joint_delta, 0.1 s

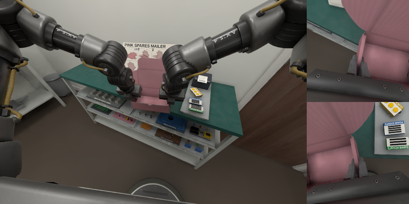R joints 125 -1 -120 111 -60 0 22, 527 -41 93, 42 -3 -91, -7 -100 0, 8. L joints 124 21 -123 121 -58 -7 2, 539 159 88, 42 -3 -91, -7 -100 0, 8. Torso joints 587. Base. Head 6 46. Camera 131 8 485, 70 7 -71, 11 -99 0

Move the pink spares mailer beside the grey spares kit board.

R501499501499500501500492 L500501499501500500498492 B500500475
